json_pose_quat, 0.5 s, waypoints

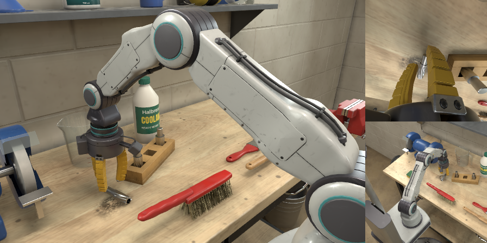R 578 116 40, 8 2 -100, 67 -74 4, 42. Camera -26 385 480, 69 -61 -40, -66 -75 -1
{"arm": {"position": [0.578, 0.116, 0.040], "rotation": [0.007, 0.932, 0.360, 0.041], "gripper": 0.042}}

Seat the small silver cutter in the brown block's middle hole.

{"arm": {"position": [0.579, 0.118, 0.009], "rotation": [0.006, 0.931, 0.362, 0.041], "gripper": 0.040}}
